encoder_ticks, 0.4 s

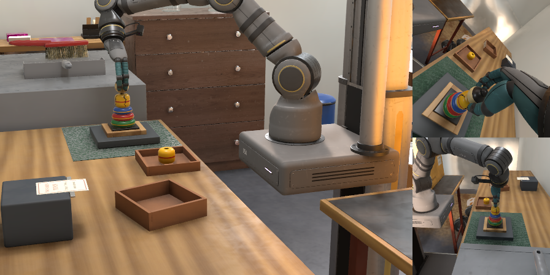R joints 40 36 11 66 26 95 -117, 468 -161 143, 0 -1 -100, 8 100 -1, 33, tips 12 16 105, 21 62 105, 5 61 105. Torso joints 450. Base. Camera 727 1408 449, -28 -92 -27, -96 29 0
2501,2460,2175,2801,2347,3124,720,33,12,16,105,21,62,105,5,61,105,450,0,0,2048

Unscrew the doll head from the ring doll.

2497,2190,2108,3189,2490,2676,1122,43,13,12,105,21,67,105,5,67,105,450,0,0,2048
